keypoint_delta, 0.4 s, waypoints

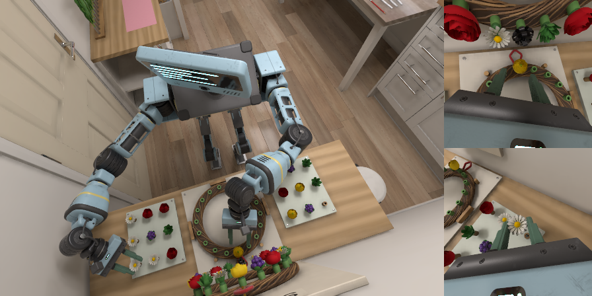R -383 817 -54, 62 70 -34, -48 0 -88, 35. L -17 813 23, -4 76 -64, -100 0 6, 48. Base. Camera 910, -9 90 42, 100 10 0

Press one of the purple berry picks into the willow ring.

R652486525483499470518500532 L634489577472496513468497488 B500500500
